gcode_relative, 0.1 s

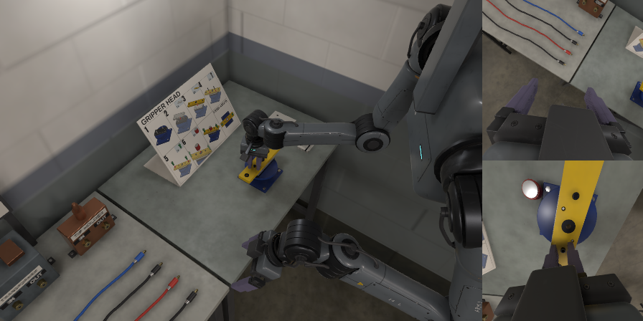R 469 -239 107, 0 0 -100, -100 1 0, 20. L 399 237 305, 57 0 -82, 0 -100 0, 94. Base. Camera 321 598 1116, 15 -64 -76, -97 -23 0

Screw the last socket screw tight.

T1 G91 G1 X0.0 Y0.0 Z0.0 A-0.1 B0.1 C11.9 S20.5
